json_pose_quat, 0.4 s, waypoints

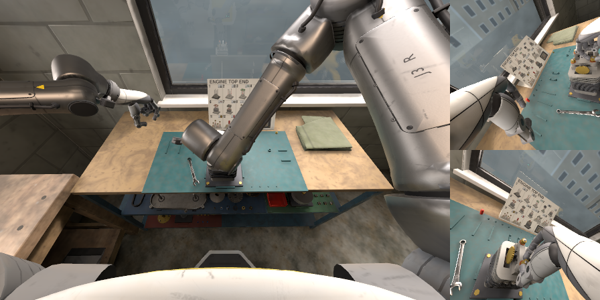R 493 32 210, 3 -2 -100, 94 -35 3, 2, tips 18 37 122, 19 64 124, 7 47 73, -11 44 65. L 581 289 296, 0 0 -100, -81 58 0, 13, tips 16 -30 123, 18 -72 124, 7 -47 80, -11 -44 71. Base. Head 0 50. Camera 132 5 669, 64 0 -77, 0 -100 0
{"right": {"position": [0.493, 0.032, 0.210], "rotation": [0.014, 0.822, 0.569, 0.007], "gripper": 0.002, "thumb": [0.018, 0.037, 0.122], "index": [0.019, 0.064, 0.124], "middle": [0.007, 0.047, 0.073], "ring": [-0.011, 0.044, 0.065]}, "left": {"position": [0.581, 0.289, 0.296], "rotation": [0.003, 0.458, -0.889, 0.000], "gripper": 0.013, "thumb": [0.016, -0.030, 0.123], "index": [0.018, -0.072, 0.124], "middle": [0.007, -0.047, 0.080], "ring": [-0.011, -0.044, 0.071]}, "base": [0.000, 0.000, 0.000], "head": [-0.001, 0.873]}

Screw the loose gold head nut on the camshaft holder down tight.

{"right": {"position": [0.494, 0.031, 0.210], "rotation": [0.009, 0.552, 0.834, 0.014], "gripper": 0.003, "thumb": [0.018, 0.036, 0.122], "index": [0.019, 0.063, 0.123], "middle": [0.007, 0.047, 0.077], "ring": [-0.011, 0.044, 0.069]}, "left": {"position": [0.581, 0.287, 0.297], "rotation": [0.002, 0.458, -0.889, -0.001]}}
